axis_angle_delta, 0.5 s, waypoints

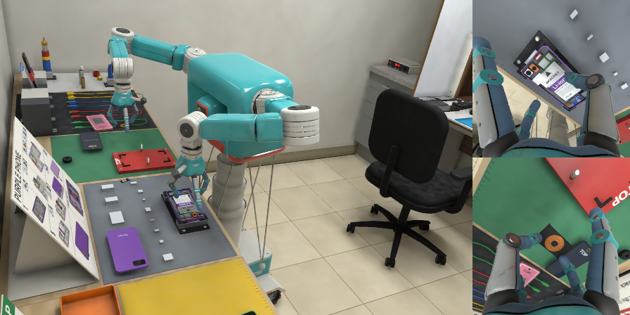R 395 -187 97, 1 0 -100, 99 -13 1, 42, tips 0 -28 122, 76 0 122, 0 27 122, -85 0 117. L 369 335 84, 0 0 -100, 99 -14 0, 57, tips 0 35 123, 96 0 108, 0 -35 123, -92 0 112. Base. Camera 840 1229 740, -51 -73 -46, -85 52 11

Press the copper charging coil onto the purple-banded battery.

right position: -0.1 0.1 0.1; gripper: 2.7; thumb: 0.0 0.6 -0.2; index: 0.0 0.0 0.0; middle: 0.0 -1.1 -0.3; ring: 0.0 0.0 0.0
left position: -0.1 0.0 0.0; gripper: 5.8; thumb: 0.0 0.0 0.0; index: 0.0 0.0 0.0; middle: 0.0 0.0 0.0; ring: -0.4 0.0 -0.4
base: -0.4 -0.6 6.7
